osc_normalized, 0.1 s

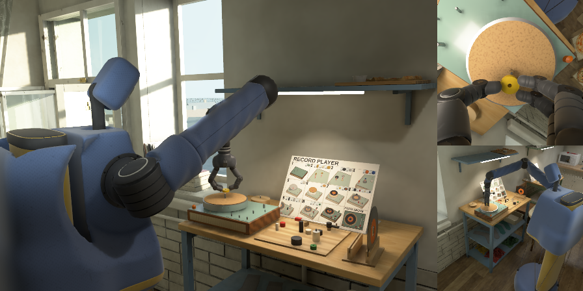R 733 236 133, 1 0 -100, -76 64 0, 26, tips 0 -27 159, 15 22 160, -15 22 160. Base. Camera -401 -1168 623, 61 78 -15, 78 -62 -3

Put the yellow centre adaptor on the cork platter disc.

[-0.013, -0.010, -0.002, 0.000, 0.000, 0.000, 0.85, 0.000, 0.000, 0.000, 0.000, 0.000, 0.000, 0.000, 0.000, 0.000, 0.000, 0.000, 0.000]
